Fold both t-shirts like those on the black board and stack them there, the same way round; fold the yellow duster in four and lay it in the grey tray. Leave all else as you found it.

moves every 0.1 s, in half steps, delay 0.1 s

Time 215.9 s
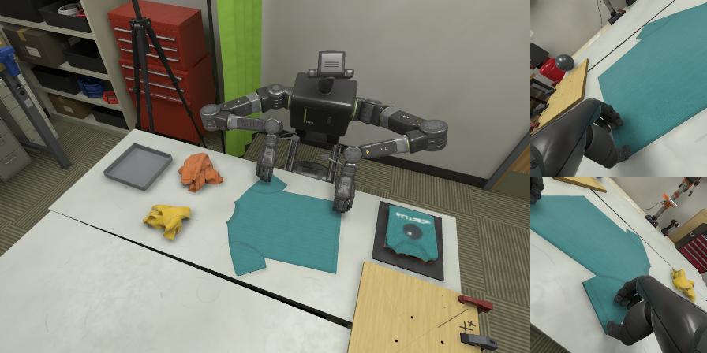C547 R516748488500600500476500403035t515522624i521572625m504572625r488573622l473575609e448708541 L585748448500600499524500597036t515479625i521428625m504428626r488427622l473425609e667678479

R502506502 L500506502
hold
hold
hold
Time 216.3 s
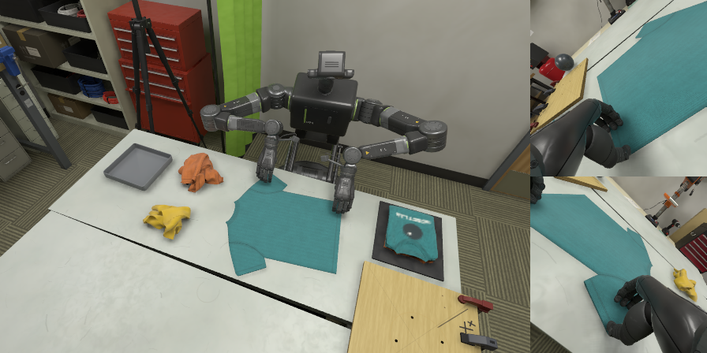C547 R516749488500600500476500403035t515522624i521572625m504572625r488573622l473575609e448709541 L584749448500600500524500597036t515479625i521428625m504428626r488427622l473425609e667678478

R500500502 L502500502
L502502502
R502502502 L502504502
R502502500 L500504502
Lm500500499
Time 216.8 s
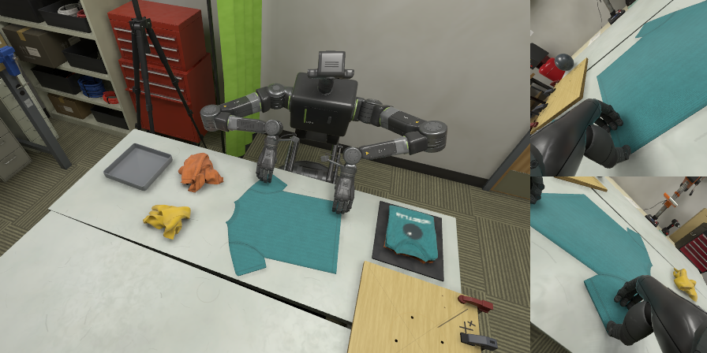C547 R516750488500600500476500403035t515522624i521572625m504572625r488573622l473575609e448709541 L585750448500600499525501597036t515479625i521428625m504428626r488427622l473425609e667679478

R500500502
Lm500499500
Rt500499501
Rm500501501
R500500500t500504500i500495500m500496500r500495500l500495500 L500500500t500494499i500504500m500504500r500505500l500505500
R500502498t500505500 L500502498
R500504496t500505500i500495500m500495500r500495500l500495500 L500502496t500495500i500504500m500504500r500505500l500505500
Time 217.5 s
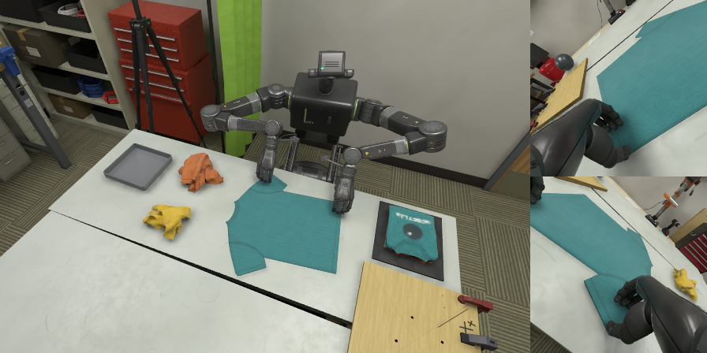C547 R516750488500600500476500403034t515522625i521571625m504571625r488572622l472574609e448710541 L584750448500600499524501597034t515478624i521429625m504429625r488428622l473426609e667679478

R498502496t500505500i500495500m500495500r500495500l500495500 L500502496t500497500i500504500m500504500r500505500l500505500
R498502496t500504500i500495500m500496500r500495500l500495500 L500502496t500498500m500504500r500505500l500505500
R498502494t500505500i500495500m500495500r500495500l500495500 L498502494t500497500i500504500m500504500r500505500l500505500
R498502494t500505500i500495500m500496500r500495500l500495500 Lt500497500i500504500m500504500r500505500l500505500
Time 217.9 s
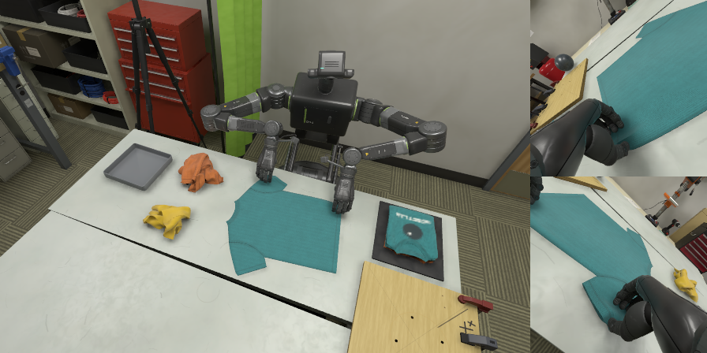C547 R515750487500600500476500403022t515528625i521565625m504565625r488565622l472567609e448710541 L584750447500600499525501597023t515473624i521434625m504434625r488435622l472433609e667679478

R498502494t500505500i500495500m500496500r500495500l500495500 L500502496t500497500m500504500r500505500l500505500
R498502496t500505500i500495500m500496500r500495500l500495500 L500502496t500496500i500503500m500504500r500505500l500504500
R500502496t500505500i500494500m500496500r500494500l500495500 L500502494t500496500i500503500r500505500l500505500
R500502496t500505500i500494500m500496500r500494500l500495500 L498502494i500503501m500504501r500505500l500505500
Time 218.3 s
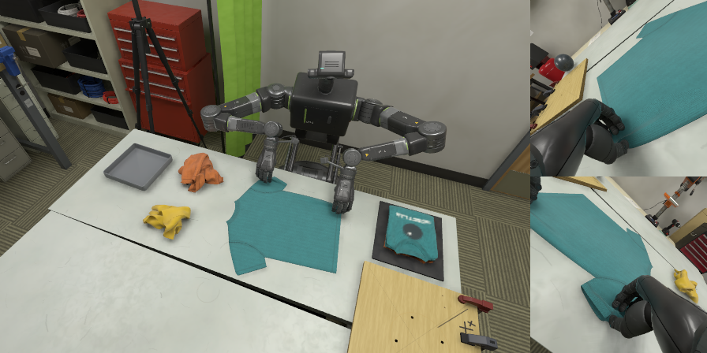C547 R515750485500600500476500403011t515533625i521559626m504560625r488559622l472561609e448710541 L584750446500600499525501597015t515469624i521439625m504439625r488441622l472439609e666679478

R498502494t500505500i500494500m500496500r500494500l500495500 L500502494t500496500i500503501r500505500l500505500
Rt500505499i500494499m500496500r500494500l500495500 L500502496t500496500i500503500m500504500r500505500l500505500
Rt500506500i500494499m500496501r500494500l501495500 Lt500495500i500504500m500505500r500506500l500505500
R500504500i500494498m500495500l501495500 Lt500495500i500504500r500506500l500505500
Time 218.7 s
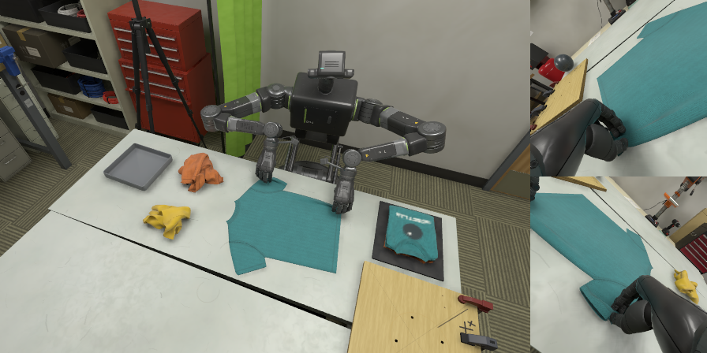C547 R515750484500600500476500403001t515538625i521552626m504555625r487551622l472555609e449710540 L584750445500600499525501597007t515466624i521444625m504444625r488447622l472445609e666679477

Rt500501500m500495500l500496500 Lt500495500i500504500m500504500l501504500
Ri500497499m500494499 Lt500494500i500505500m500505500
Rt502516494i499492497m500497498l500499500 Lt499493499i500505499m500505500
Rt503528489i498487494m500495496 Lt499497499i500506499m500505500
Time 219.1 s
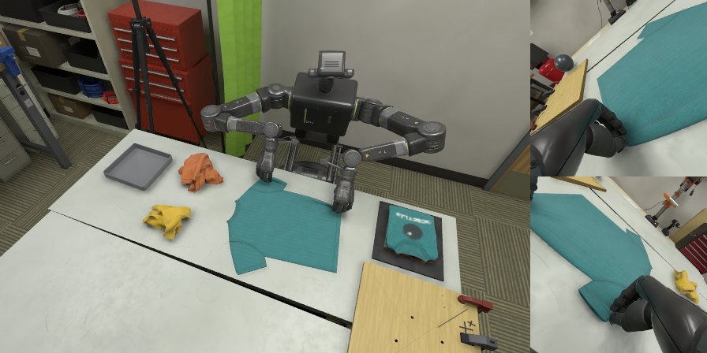C547 R515750484500600500476500403000t514537626i522551626m504550626r488547622l472549609e449710540 L583750445500600499525501597000t516463625i521447626m504449625r488453622l473450609e666679477

Rt505536483i497482492m501493495 Lt501484495i499508497m500503498
Lt502472489i499513494m500506496
Lt504463483i498518492m501508495
Ri496481491
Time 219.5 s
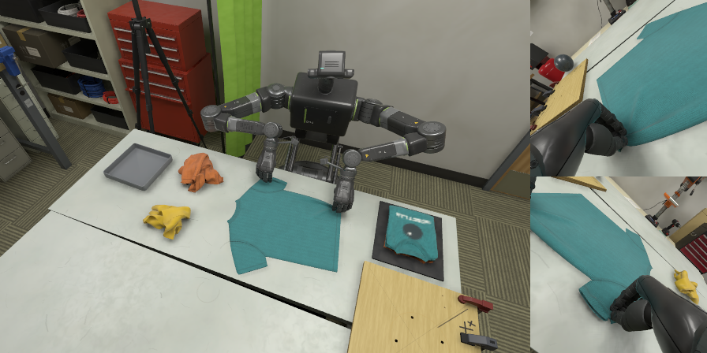C547 R515750484500600500476500403000t515541625i523551626m504550625r488547622l472549609e449710540 L583750445500600499525501597000t516462625i521449626m504451625r488453622l473451609e666679477

Rt504533484
hold
Lt503466483
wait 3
R498488496502500500500 L502500500504500498500e496494500
R498474492504500500500 L500494500506500498500e496486502
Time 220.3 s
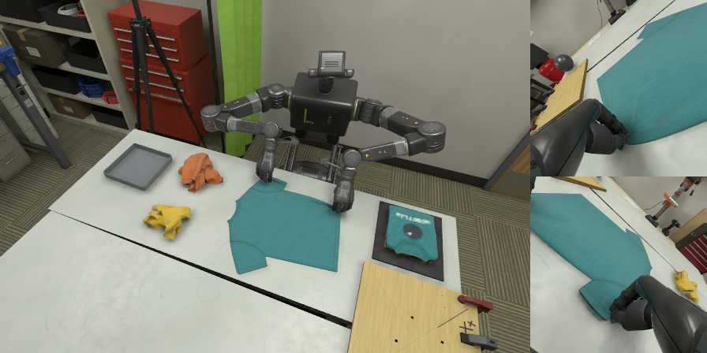C547 R515750484500600500476500403000t515541625i522551626m505551625r488547622l472549609e449710540 L583750445500600499525501597000t516460625i522449626m505450626r488453622l473451609e666679477

R497462486506500498500 L500490498506500498500e496486502
R499462488506500498500 L500488498506500498500
R497460488506500498500 L500486498506500498500
R497460486506500498500 L500484498506500498500
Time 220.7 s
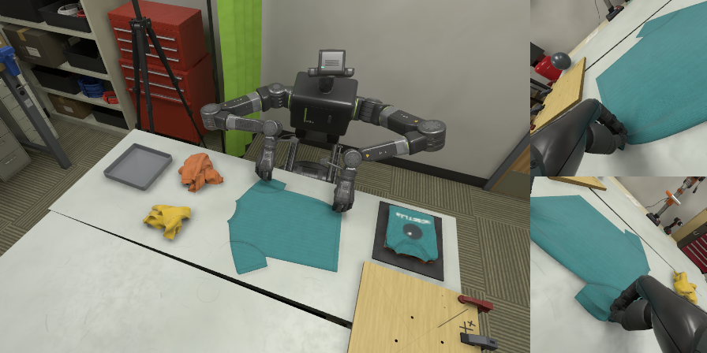C547 R514745482501600504476504403000t515541625i522551626m505551625r488547622l472549609e449706539 L583749444501600504525496597000t516460625i522449626m505450626r488453622l473451609e665677478

R495464480508500498500 L500488498508500498500
R495470474508500498500 L500490498510500498500
R494472468510500498500 L498492496510500498500
R492474468510500498500 L498492496510500498500
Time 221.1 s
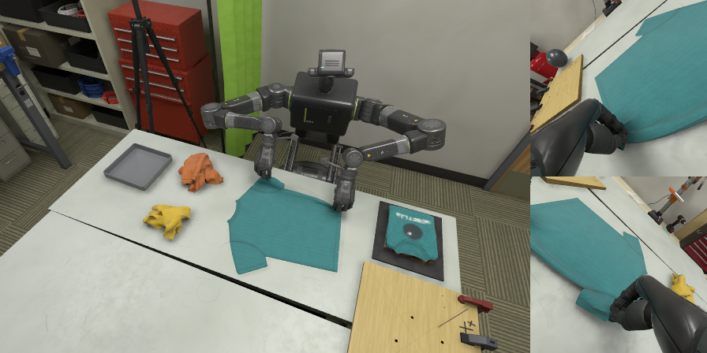C547 R513738478502600509476509403000t515541625i522551626m505551625r488547622l472549609e450703536 L583747444502600509525491596000t516460625i522449626m505450626r488453622l473451609e665676478

R492472468508500498500 L498490494510500496500
R492474468508500498500 L500490496510500496500
R494474468510500496500 L500490496508500498500
R493476470510500496500 L500492496508500498500
